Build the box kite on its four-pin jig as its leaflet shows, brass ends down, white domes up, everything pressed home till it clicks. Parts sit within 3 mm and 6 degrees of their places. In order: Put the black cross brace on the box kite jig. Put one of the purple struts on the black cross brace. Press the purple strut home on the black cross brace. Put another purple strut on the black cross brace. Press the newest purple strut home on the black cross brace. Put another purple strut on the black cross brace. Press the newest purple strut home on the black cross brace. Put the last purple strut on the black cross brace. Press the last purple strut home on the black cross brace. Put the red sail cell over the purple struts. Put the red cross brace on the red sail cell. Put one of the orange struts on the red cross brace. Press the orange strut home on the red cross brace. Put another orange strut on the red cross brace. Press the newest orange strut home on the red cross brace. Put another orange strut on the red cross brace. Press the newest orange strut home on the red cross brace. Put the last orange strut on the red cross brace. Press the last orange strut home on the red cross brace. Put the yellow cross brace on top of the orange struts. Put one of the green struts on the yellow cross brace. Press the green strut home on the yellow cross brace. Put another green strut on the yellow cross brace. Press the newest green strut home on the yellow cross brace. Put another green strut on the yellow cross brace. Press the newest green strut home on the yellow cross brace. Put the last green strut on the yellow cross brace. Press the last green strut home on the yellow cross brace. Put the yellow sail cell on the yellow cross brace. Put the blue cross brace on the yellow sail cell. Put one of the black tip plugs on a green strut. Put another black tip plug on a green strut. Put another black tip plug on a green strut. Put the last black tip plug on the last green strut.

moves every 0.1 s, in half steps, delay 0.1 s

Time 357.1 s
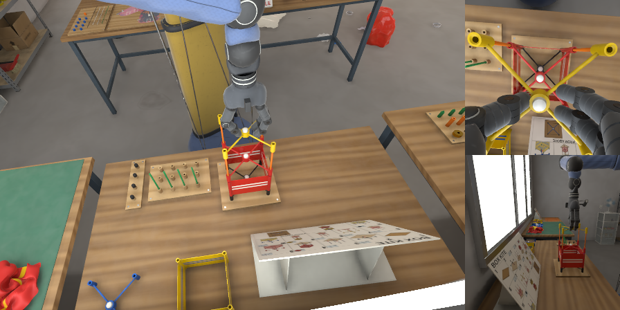C553 R501644381501600501599499515030t500474676i515526678m485527678e400518370

R500508503
R500506503
R502506504
R502506504e498500499
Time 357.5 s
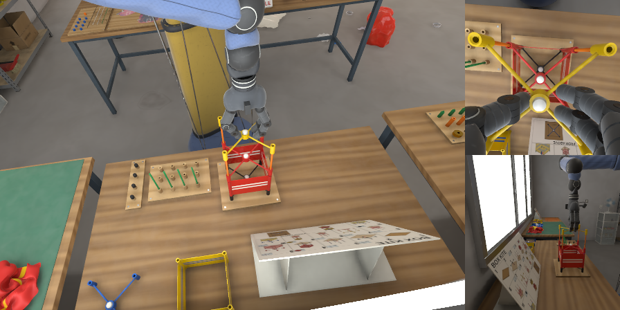C553 R501646381501600501599499515030t500474676i515526678m485527678e401520370

R500496503e497502500
Re494508501
Rt500510497i500491497m500490497
hold
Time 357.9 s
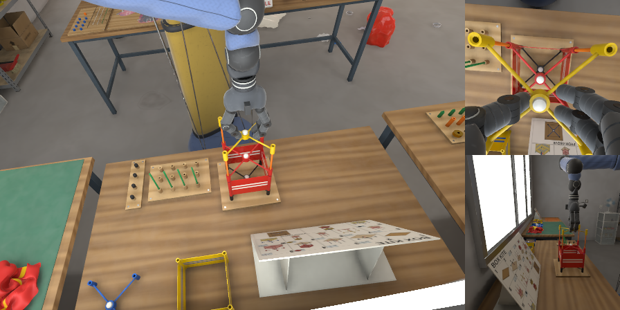C553 R501646381501600501599499515030t500474676i515526678m485527678e400520370

hold
hold
R502502504
R502506504t500516495i500487496m500486496
R500508503t500520493i500484495m500484495
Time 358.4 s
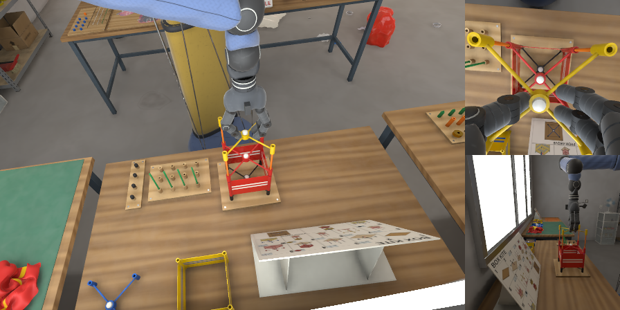C553 R501646381501600501599499515030t500474676i515526677m485526678e401520370

R500512503
R500516503t500520493i500484495m500483494
R500518503
Rt500521492m500485495
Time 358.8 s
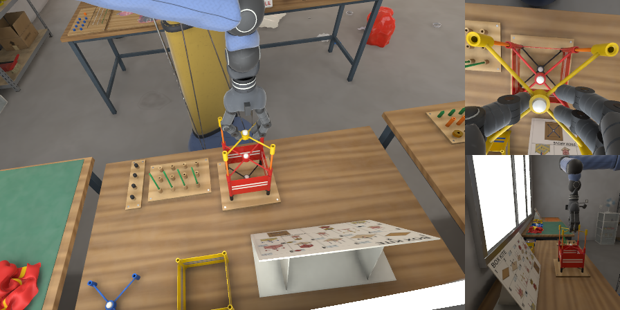C553 R501647381501600501599499515029t500475676i515526677m485526677e401521370

hold
R500516503501500498500
hold
R499514504500500500500
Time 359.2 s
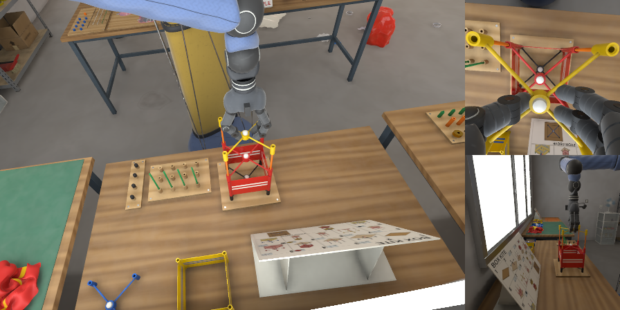C553 R501647381502600501599498515028t500475675i515526677m485526677e400521370

hold
hold
R502510504t500510497i500492498m500492498
R502506504t500501500i500499500m500499500
R502502504t500499500i500501500m500501500
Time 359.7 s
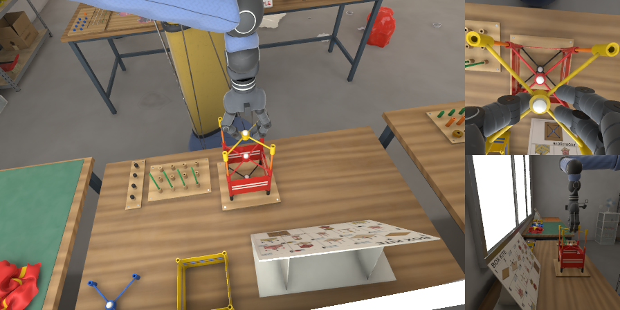C553 R501647381502600501599498515030t500474676i515526677m485526677e400521370

R499498504t500498500i500503500m500503500
R499496504t500498500i500504500m500503500
R501492506
R501480506m500502500
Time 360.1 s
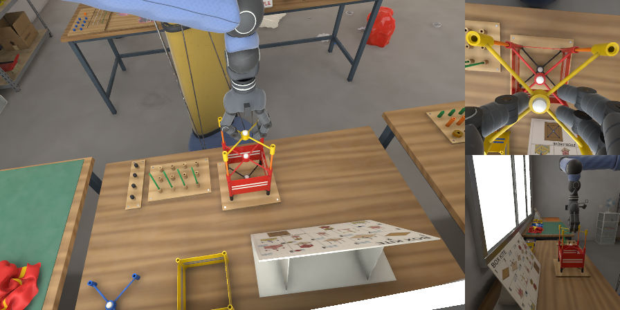C553 R501647381502600501599498515036t500471676i515529677m485529677e400521370

R500464503m500501500
R500450503t500498500
R500442503t500497500e492464504
R502448504i500501501e499452504
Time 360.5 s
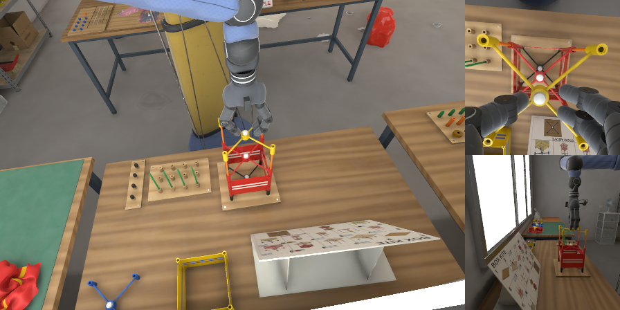C553 R501639381502600501599498515038t500470676i515530677m485531677e398515371

R503460502t500498501m500501501e506450505
R500480503e505470504
hold
hold
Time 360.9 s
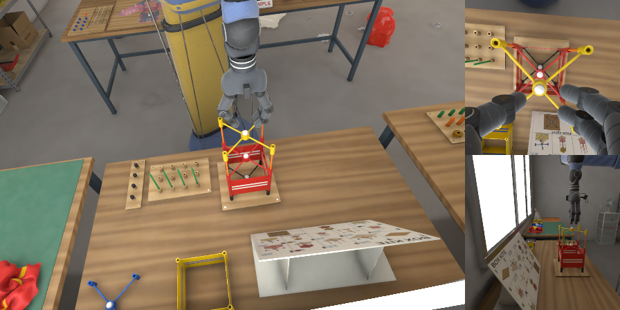C553 R501632381502600501599498515042t500467677i515532678m485532678e399508371

R500498503
hold
hold
R501498506
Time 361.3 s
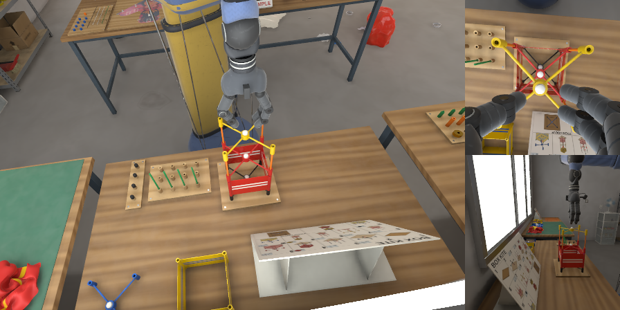C553 R501632381502600501599498515042t500467677i515532678m485532678e399508371

R501498506
R501498506
hold
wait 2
B499497500
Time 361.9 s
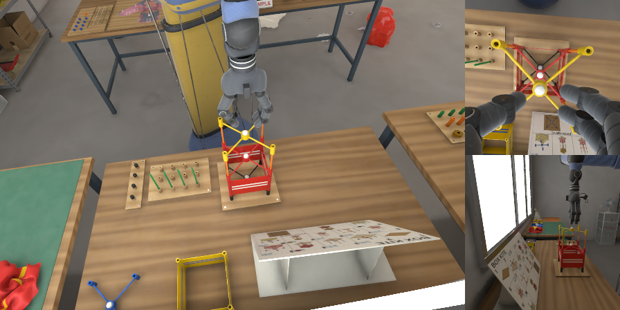C553 R501633381502600501599498515042t500467677i515532678m485532678e399508371

B495489500
B491479500
B487470500
B485464499
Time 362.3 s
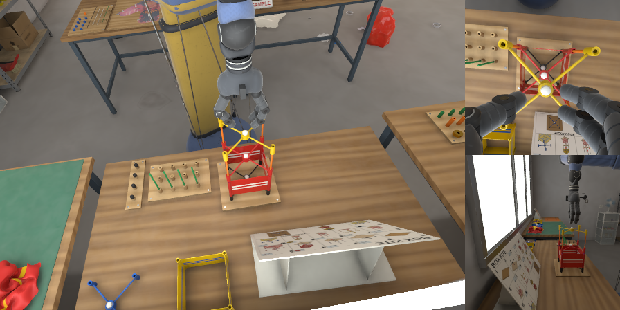C553 R494633380501600501599499515042t500467677i515532678m485532678e389508370

B484463499
B486467499
B489475500
B494485500
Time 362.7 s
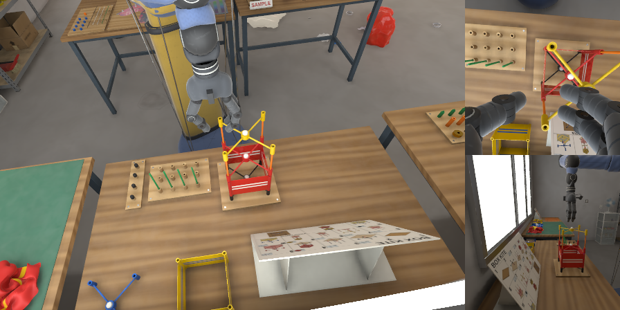C553 R477633377502600501599498514042t500467677i515531678m485532678e376508368

hold
hold
hold
hold
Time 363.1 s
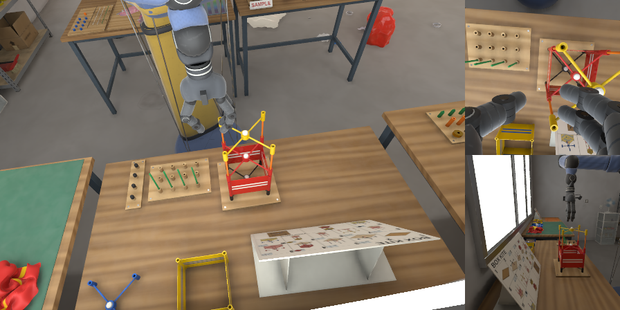C553 R476633377501600501599499515042t500467677i515531678m485532678e375508367

hold
hold
hold
hold
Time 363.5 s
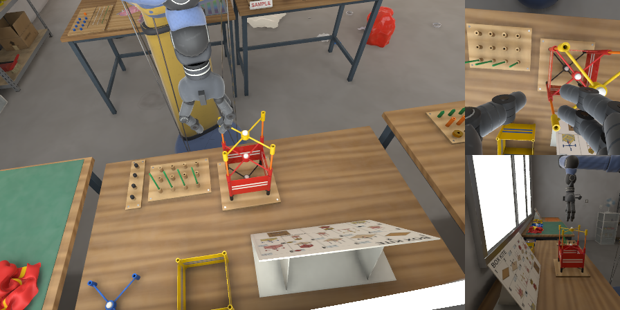C553 R475633377502600501599498514042t500467677i515531678m485532678e374508367

R482500501500500500500t500505500i500495500m500495500
R456504498501500498500t500513500i500487500m500487500
R428518497502500497500t500513500
R415534494504502495500t500503499i500498499m500498499e407528518
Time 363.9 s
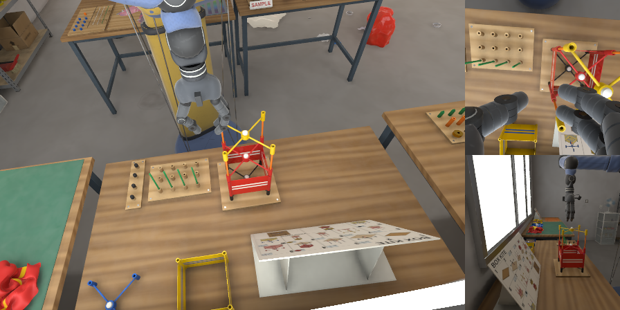C553 R467635376503600502599497514022t500478677i515522679m485522679e364510369

R425558494505502497500t500506498i500495498m500495498
R445578495505500497500t500502499i500498499m500498499
R466594498505500497500t500507498i500494499m500494499
R478598498t500509497i500493498m500493498e483556502
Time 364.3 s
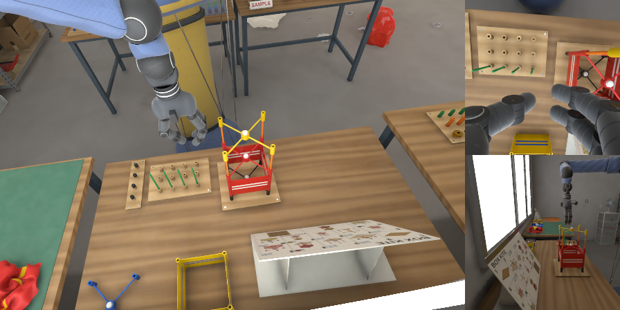C553 R454648375505600506599494514015t500481675i515519677m485519677e352520371

R486598502502500497500t500510497i500492498m500492498e496550499
R490592503e502550497
R495572503t500492503i500504502m500504502
R498550503i500506503
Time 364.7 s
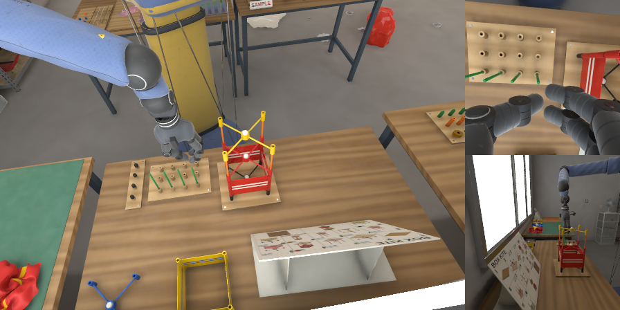C553 R452670375506599508599493513000t500491673i515511675m485511675e353530370

R502520501
Rm500502501
hold
hold
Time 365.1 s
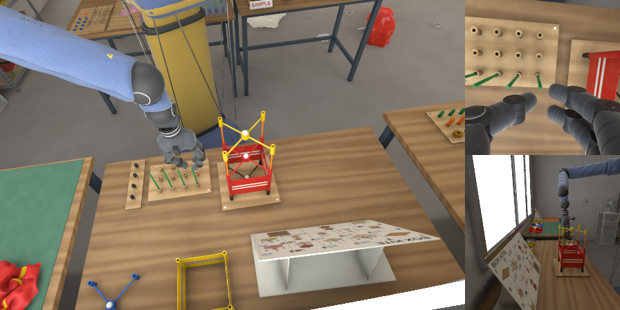C553 R452674375507599508599492513014t500481676i515517678m485517678e353532370

R500498503
hold
R499498502
hold
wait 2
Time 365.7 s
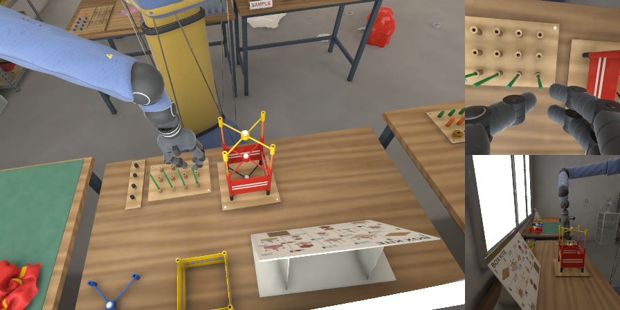C553 R451674374507599508599492513014t500481676i515517678m485518678e353532370

R500514503
R500530503498500499500
R498536503e506518499
R498534503
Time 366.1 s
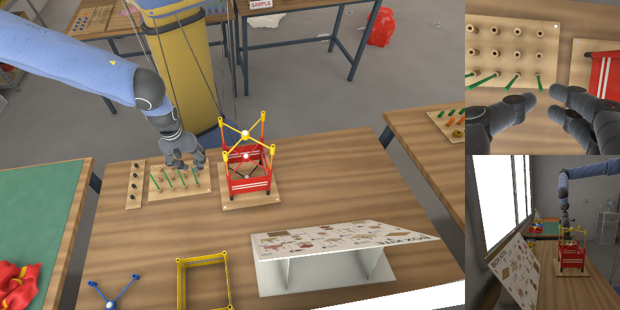C553 R451680375507599507599492513014t500481676i515517678m485518678e354535370

R502530501
R500526503
R502512504
hold
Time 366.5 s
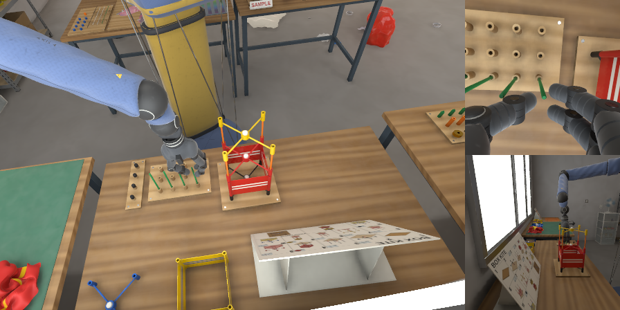C553 R451686374507599507599492513014t500481676i515517678m485517678e356538370

hold
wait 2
Rt500503500i500496500m500496500
Rt500504500i500495500m500495500
Ri500495500
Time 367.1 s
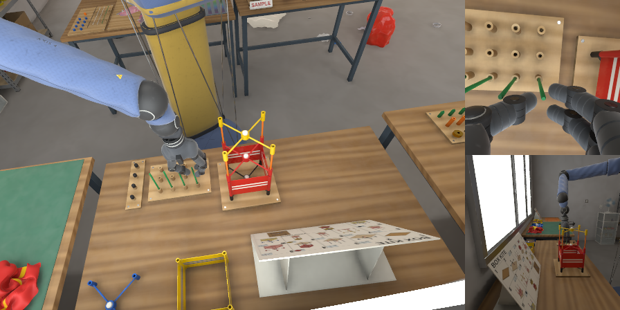C553 R451686374507599507599492513009t500483676i515515678m485515678e355538370

Rt500504501i500495500m500495500
Rt500504501i500495500m500495500
Rt500504500i500495500m500495500
R500494503t500506500i500496500m500496500
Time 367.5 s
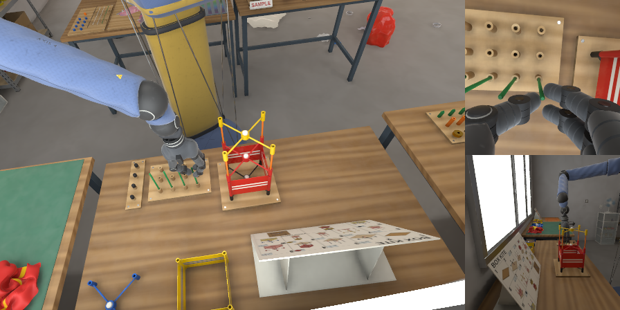C553 R451686374507599507599492513000t500488677i515509679m485509678e355538370

R500480503t500503498i500497498m500499499
R500462503t500505497i500495497m500498498
R500444503m500498498
R500432503t500505498i500495498m500497499e485466503
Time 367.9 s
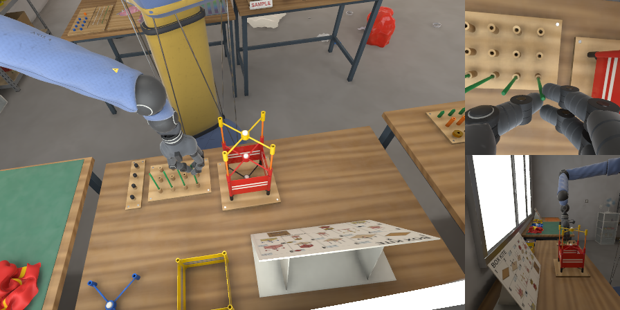C553 R451679374508599507599492513000t500490676i515509678m485506676e353535371

R500416503m500498500e482456503
R503400502
R508392503e482448506
R513390500e493446505
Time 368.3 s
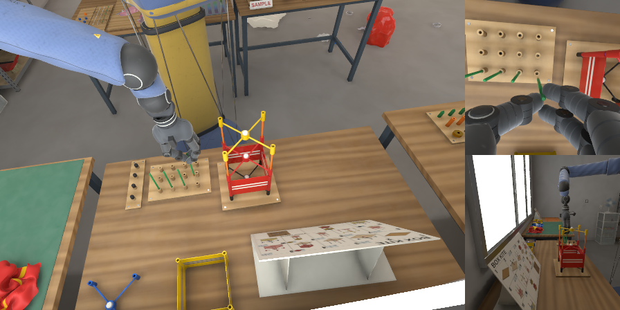C553 R452656374508599506599491513000t500490676i515509678m485505677e348524372

R524394499e499450502
R530396498e510454500
R537396496e517450498
R541398497e522452497
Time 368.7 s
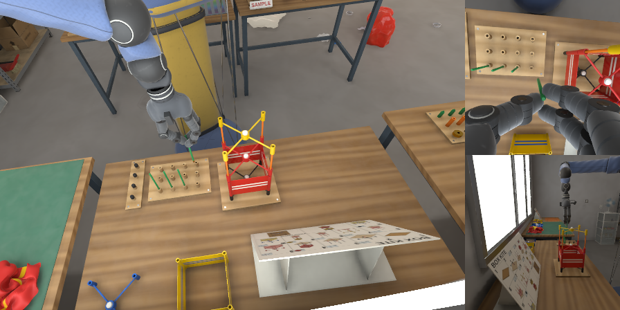C553 R458634373508599507599491513000t500490676i515509678m485505677e350513372

R544398496e527452498
R545400498e534450499
R555408495
R567416492
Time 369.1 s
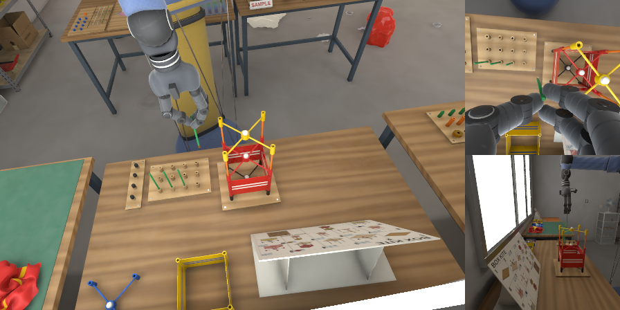C553 R467616372508599507599491514000t500490676i515509678m485505677e357502372

R584438490e580448492
R597458488e597444493
R605474487e603462493
R605488487e599486492
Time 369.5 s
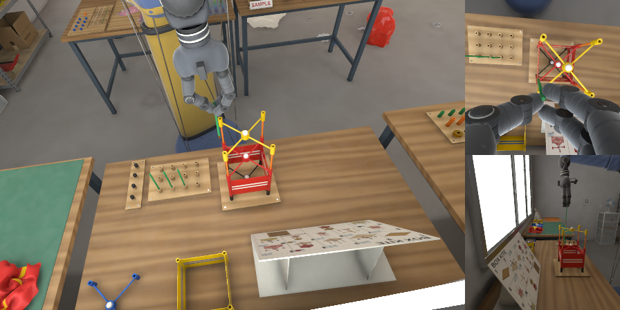C553 R490606369507599508599492513000t500490676i515509678m485505677e377491370

R605492487e600498493
R604492485e598502496
R601492489e597504500
R596496489e593508502
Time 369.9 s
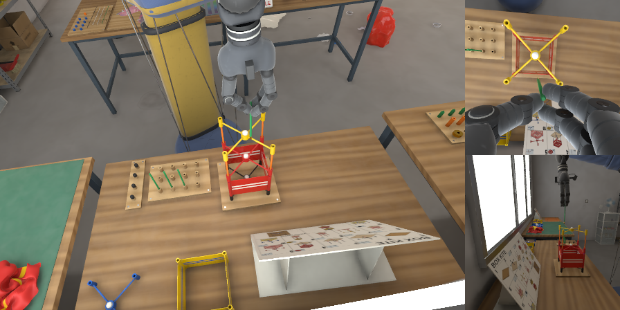C553 R509606365507599508599492513000t500490676i515509678m485505677e399490370

R569508494e570512502
R538520497
R513516500t500503499i500494498
hold
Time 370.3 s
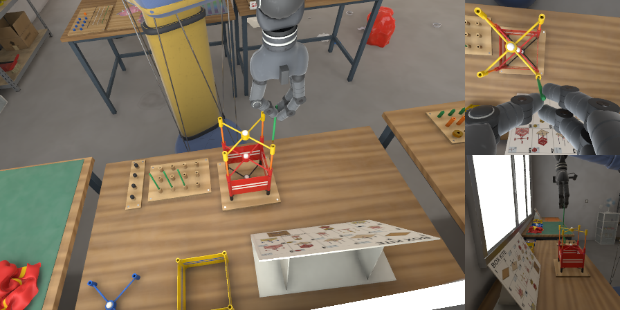C553 R520609364507599507599492514000t500490676i515509678m485505677e409492370

hold
hold
hold
hold
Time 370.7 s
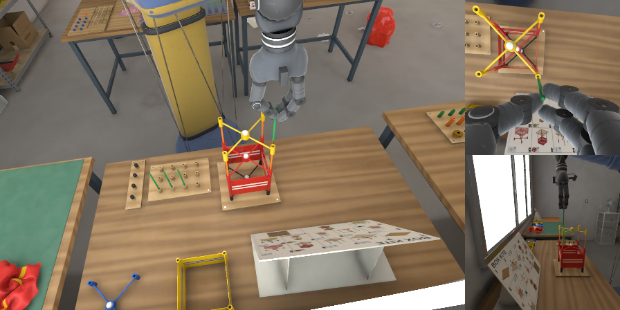C553 R520609364507599507599492514000t500490676i515508678m485505677e409492370

R502500504
R500504503
R500506503
R502506504500500503500
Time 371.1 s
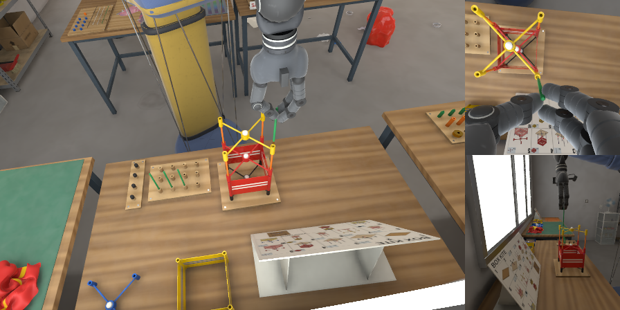C553 R520610364507599507599492514000t500490676i515508678m485505677e409493370

R502506504
R503506505
R502506504
R500506503
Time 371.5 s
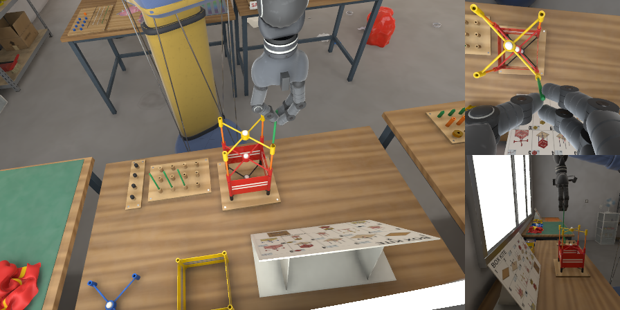C553 R520612364506600508599493513000t500490676i515508678m485505677e411494370

R500508503
R502508504
R502506504
R500506503
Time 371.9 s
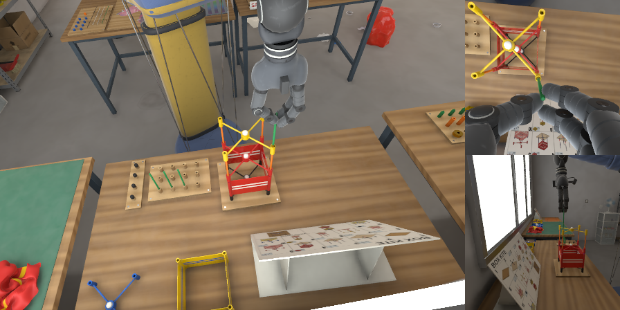C553 R520614364506600508599493513000t500490676i515508678m485505677e411495370

R499506504
hold
hold
hold
R502496504
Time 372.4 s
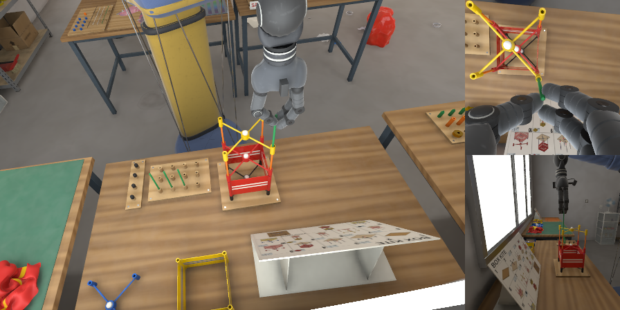C553 R520615364506600508599493514000t500490676i515508678m485505677e411496370

hold
R502496504
R502496504
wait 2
Rt500503499i500495498
R500500503t500501500i500498500
Rt500499500i500501500m500501500
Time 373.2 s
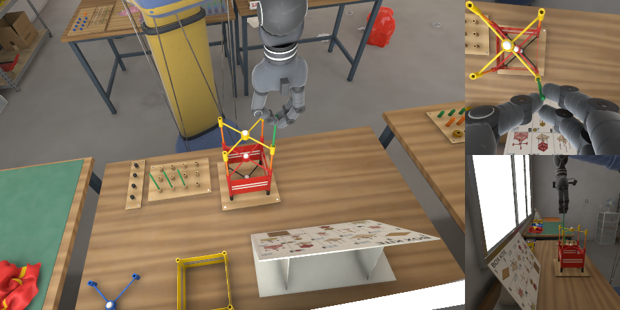C553 R520615364506600507599493514000t500489676i515509678m485505677e411496370

Rt500498500i500502500m500503500
Rt500497499i500503499m500504500
R502494504t500496499i500504499m500505500
R502482504t500493500i500507500m500508501
